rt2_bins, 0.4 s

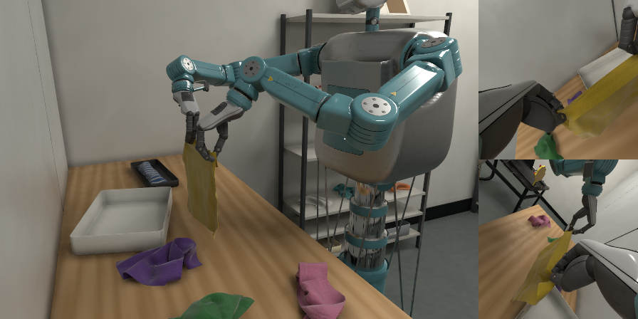R 577 -131 283, 9 0 -100, 7 100 0, 0, tips 16 44 122, 19 56 125, 4 53 123. L 578 79 283, 0 -9 -100, -100 0 0, 0, tips 16 -44 122, 21 -56 125, 4 -53 123. Base. Camera 849 914 532, -36 -89 -29, -92 38 -2

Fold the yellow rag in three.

0 128 128 128 128 128 128 255 128 128 128 128 128 128 128 128 128 128 128 128 128 128 128 255 128 128 128 128 128 128 128 128 128 128 128 128
